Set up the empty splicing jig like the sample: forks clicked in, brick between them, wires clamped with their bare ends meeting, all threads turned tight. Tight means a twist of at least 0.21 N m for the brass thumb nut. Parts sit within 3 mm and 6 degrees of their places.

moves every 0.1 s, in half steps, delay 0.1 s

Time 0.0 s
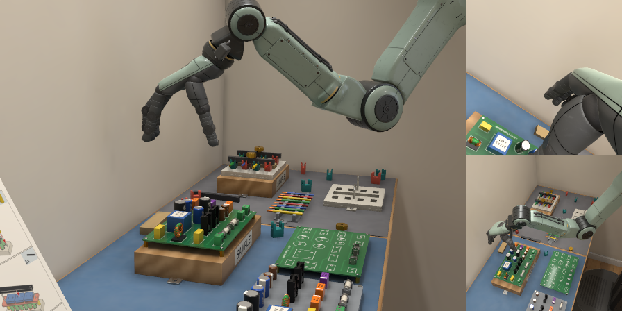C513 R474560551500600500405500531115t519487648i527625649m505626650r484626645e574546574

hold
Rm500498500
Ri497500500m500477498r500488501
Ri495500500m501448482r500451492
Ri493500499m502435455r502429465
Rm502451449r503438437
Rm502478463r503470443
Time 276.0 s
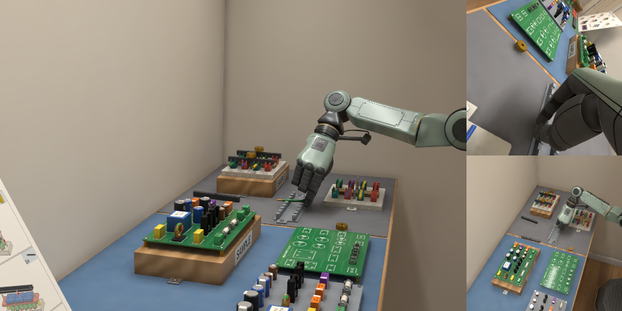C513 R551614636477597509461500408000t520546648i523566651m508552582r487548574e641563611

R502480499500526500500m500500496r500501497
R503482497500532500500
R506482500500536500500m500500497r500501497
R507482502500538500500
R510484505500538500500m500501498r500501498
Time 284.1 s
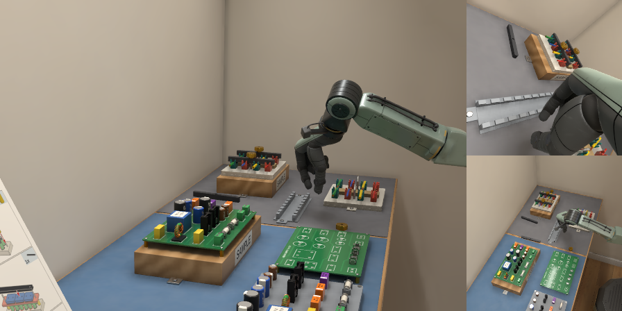C513 R551602622512599508458497591010t520535648i521576650m508553590r487548579e643570582

B538500500
B546500500
B550500499
B549500499
B543500500
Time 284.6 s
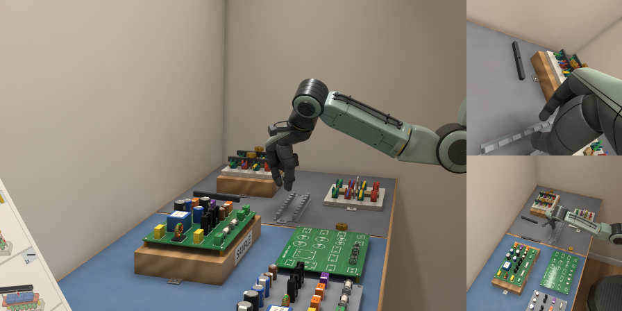C513 R530602629512599508458497590010t520535648i521576650m508553590r487548579e623570589

B535500500
B523500500
hold
hold
hold
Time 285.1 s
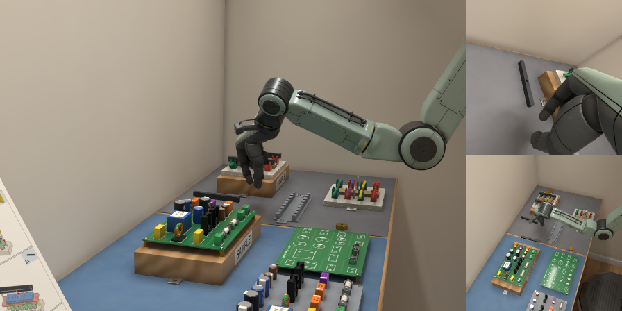C513 R515603634512599508458498591010t520535648i521576650m508553590r487548579e607570594

hold
hold
hold
hold
hold
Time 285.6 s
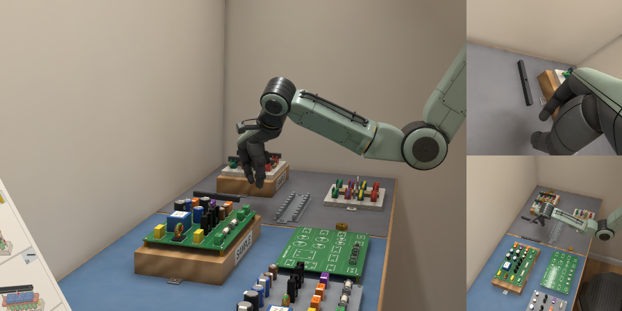C513 R515602633512599508458497591010t520535648i521576650m508553590r487548579e608570593

hold
hold
R495490497498506501500
R493480492500514503500
R491482487500516503500
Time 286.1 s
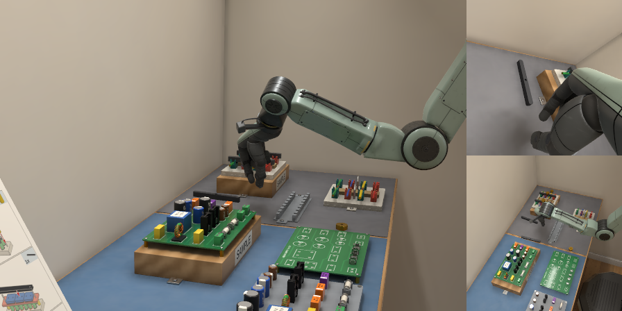C513 R515601633511599508461497592010t520535648i521576650m508553590r487548579e606569593

R487490482500516503500
R483496478500516503500
R482500476500518503500
R477500470500524503500
R472500461498526504500
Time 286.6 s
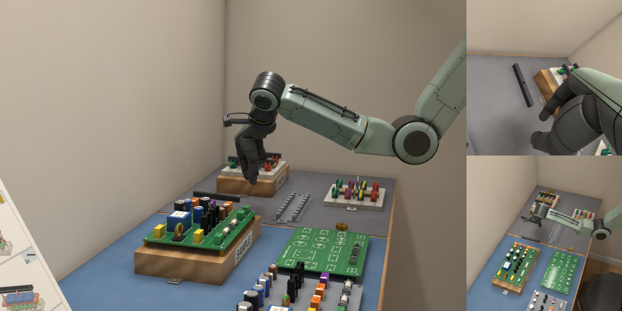C513 R511599627509599506477497597010t520535648i521576650m508553590r487548579e598565590

R475500468500522506500
R482500476500518503500
R482502476500520503500
R478506469500522506500
R474516464500528506500
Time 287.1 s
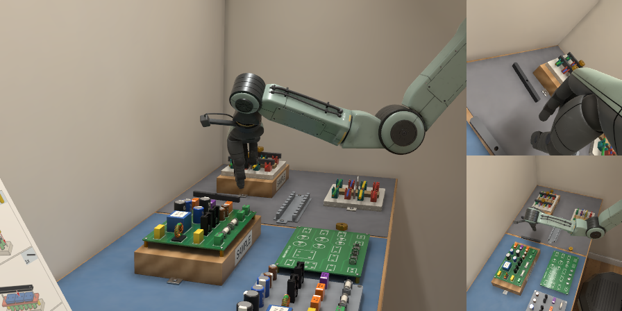C513 R505599619506600504499496600010t520535648i521576650m508553590r487548579e589559587

R471528464501532507500
R478538472502532506500
R488542484501528504500
R496534493501520504500
R500524497500510503500
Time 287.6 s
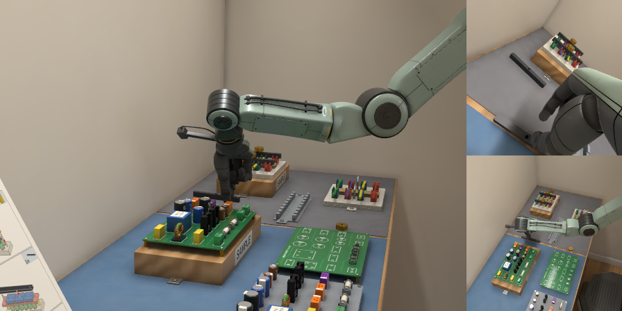C513 R499608611503600504525495597010t520535648i521576650m508553590r487548579e580550584

R500512500
R501504502
hold
R500500500
R500502500
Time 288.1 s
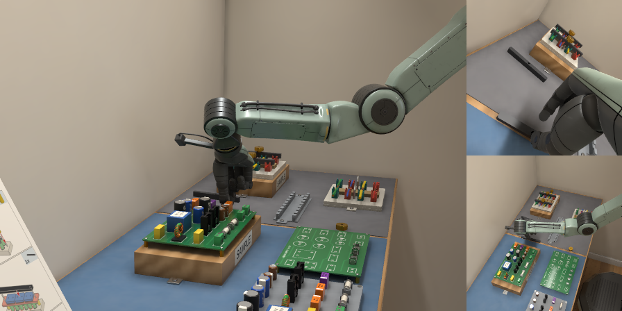C513 R499611611502600504529495596010t520535648i521576650m508553590r487548579e579549583

R499514498
R499526496
R499530496
R499526498
R500514500
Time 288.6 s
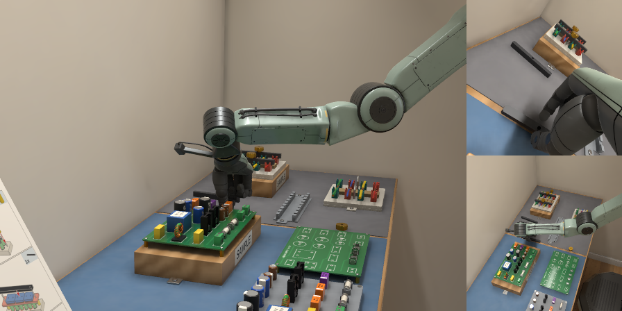C513 R499617611502600504529495596010t520535648i521576650m508553590r487548579e578548583

hold
Ri499501500
hold
Rt500501500i500499500
Rt499504500i500496500
hold
Ri500496500
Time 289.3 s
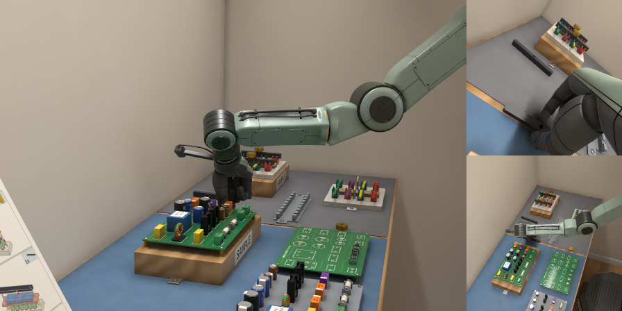C513 R499617610502600504529496596009t520536648i521575650m508553590r487548579e578548583

Rt500503500i501496500
Rt500503500i500496500
Rt500504500i500496500
Rt500501500i500495500
Rt500502499i500497499
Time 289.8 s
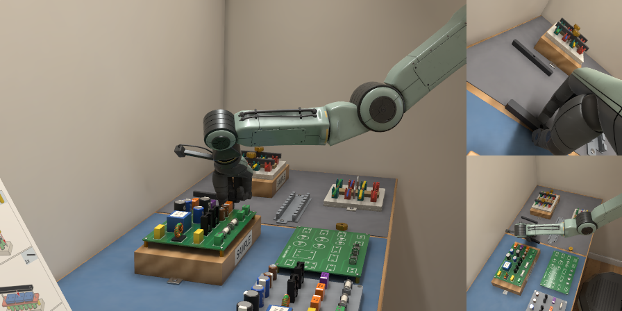C513 R499617610502600504529496596003t519540649i521570650m508553590r487548579e578548583

Rt501507498i501493497m500500497r500500498
Rt501513496i502490495m500500496r500500496
Ri502490496
Rt502513496m500500496r500500496
Rt502512497m500500496r500500497
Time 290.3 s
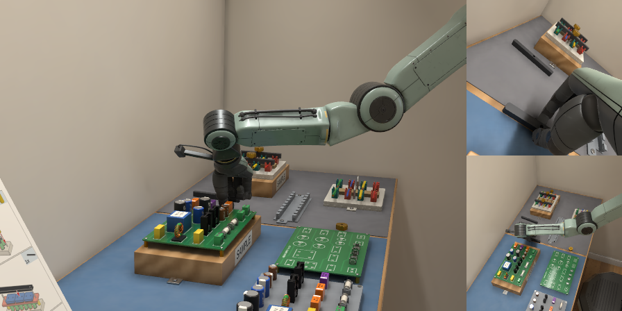C513 R499618611502600504529496596000t519541648i522567649m508553586r487548576e578548583

Rr500500497
Rm500500496r500501497
hold
R500500500m500500496r500501497
R500486500
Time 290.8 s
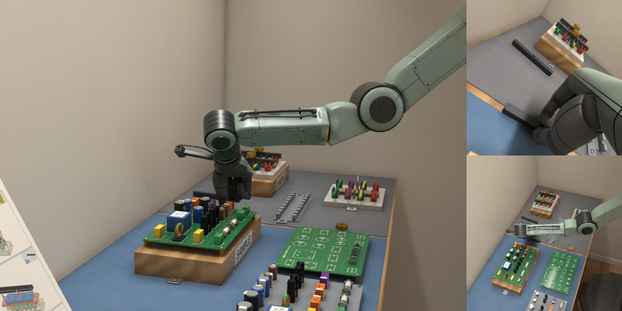C513 R499617611502600504529496596000t519541648i522568649m508553581r487549572e578548583

R501466504m500500497r500501497
R505440515
R512424529m500501498r500501498
R522426553
R530438572
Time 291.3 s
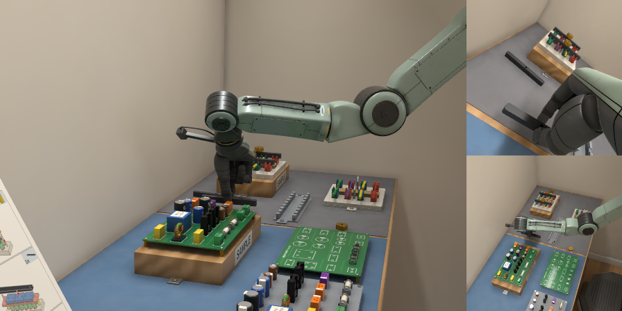C513 R501603615501600504529496596000t519541648i522568649m508554577r487551568e582552586

R541456584499502498500
R546472587
R543486574
R538494559
R539498554500502500500
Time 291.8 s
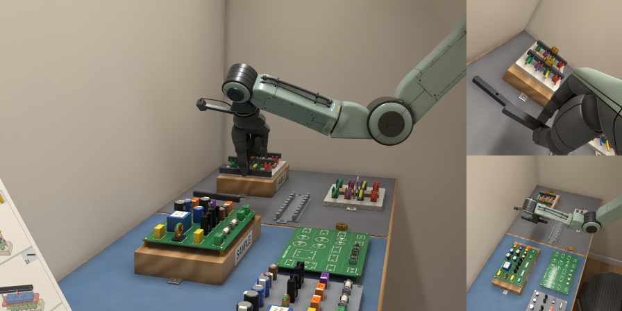C513 R511594635501600503530497595001t519541648i522568649m508554576r487551567e588558594

R543500555
R556500565
R573500572502502499500
R584500573t503512497i501490497r500501500
R589500566499502498500
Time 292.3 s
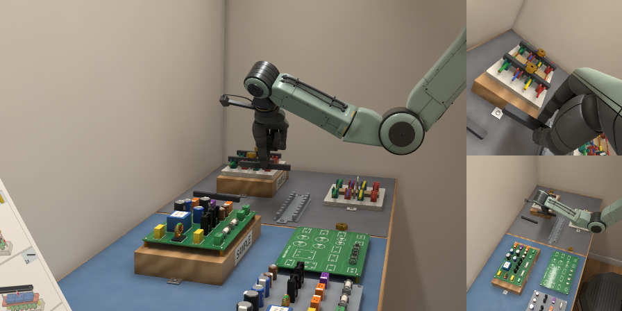C513 R527594654501600503531497595001t519541648i522568649m508554576r487551567e602566602

R592500558
R596500549
R600500543502502499500
R602500536
R605500526499502498500
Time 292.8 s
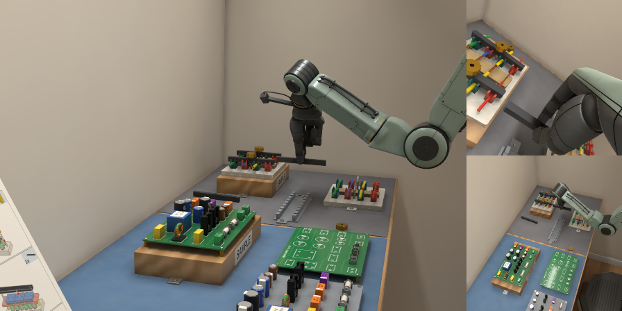C513 R554594668501600502532498595000t520542648i522569650m508554576r487552567e620575604

R605500520
R591500514500502497500
R573502508
R559504504
R551508501
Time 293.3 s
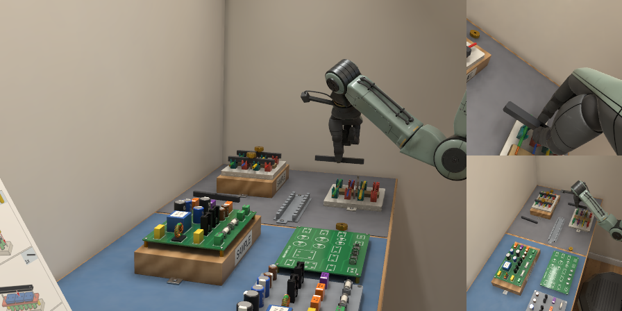C513 R578594673502600501533499594000t520542648i522569650m508554576r487552567e634579601

R547520502500502500500
R543530500
R527530500
R510526499
R502518499500500497500
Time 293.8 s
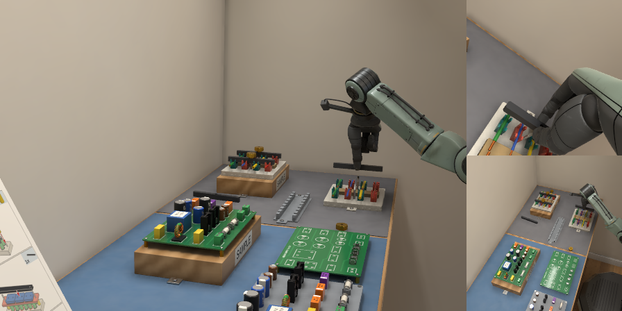C513 R590600673502600501534499594000t520542648i522569650m508554576r487552567e644581595

R500508500
hold
R500500500
hold
hold
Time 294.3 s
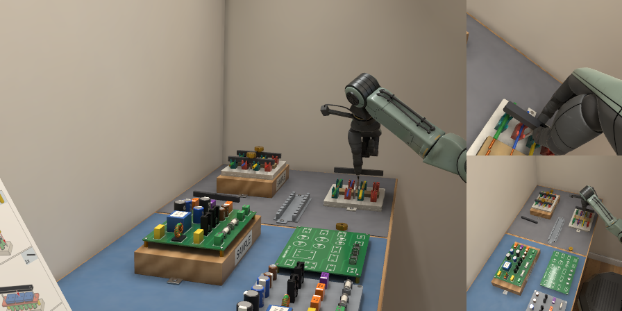C513 R590602673503600501534498594000t520542648i522569650m508554576r487552567e644581595

R499500498501498502500
R499502496504492502500
R500506494506490500500
R500508497
R500510500501498502500
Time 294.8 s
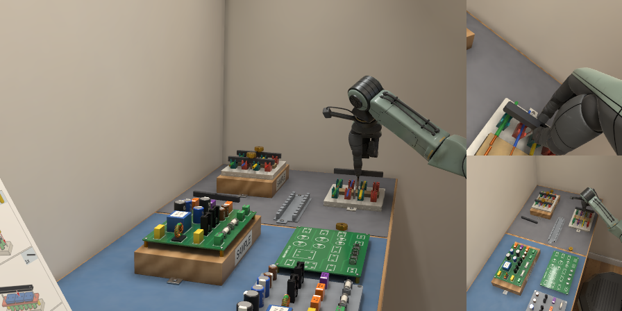C513 R590603672502600504529496596000t520542648i522569650m508554576r487552567e647581593

R500510500
R500510500
R500508500
R500508500
R500510500
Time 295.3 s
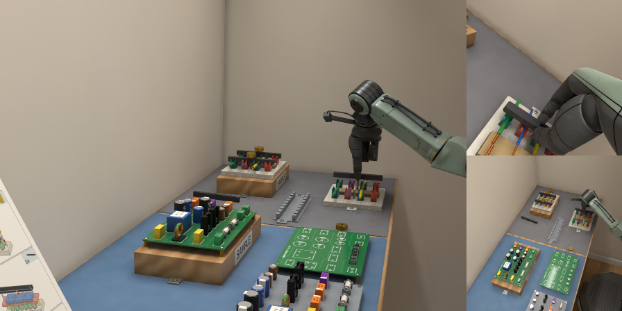C513 R589606672501600504529496596000t520542648i522569650m508554576r487552567e648581592

R500508500
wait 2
R500500500
R500502500
R500504500
R500506500500502500500
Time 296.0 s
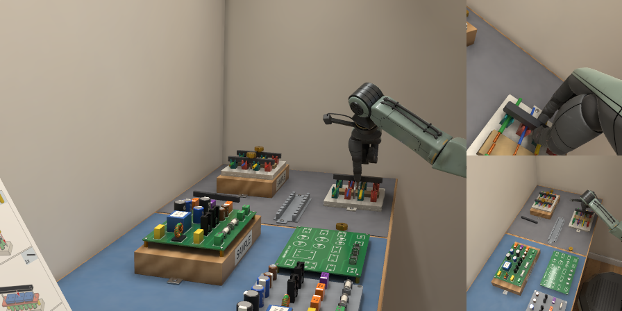C513 R589607672502600504529496596000t520542648i522569650m508554576r487552567e649581592

R500508500
R500508500
R500508500
hold
hold
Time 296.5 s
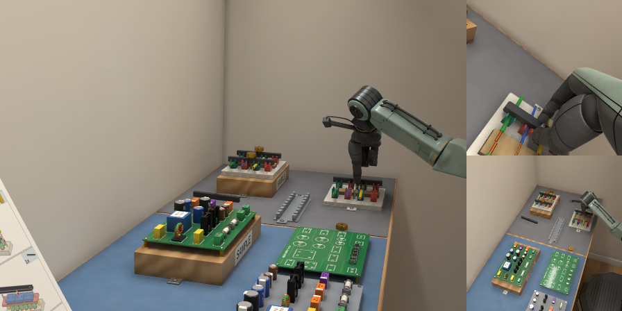C513 R589609672502600504530496595000t520542648i522569650m508554576r487552567e649581591

hold
R500502500t502508497i501492497
Rt501503499i501497499
Rt500499500i500501500
hold
R500500500t500499500i499501500
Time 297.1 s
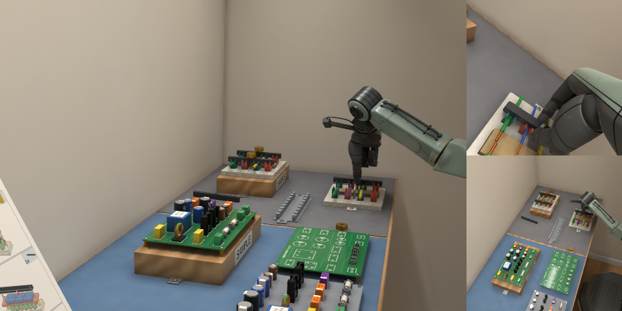C513 R590609672501600504530496595002t519541648i522570650m508554576r487552567e649581591

R500496500t500499500i499501500
R500484500t500497500i499503500
R499472498t500495500i499506500m500499503r500499503
R492456499t500496500m500498505r500499506
R482446497500502503500t500498500m500499509r500499506
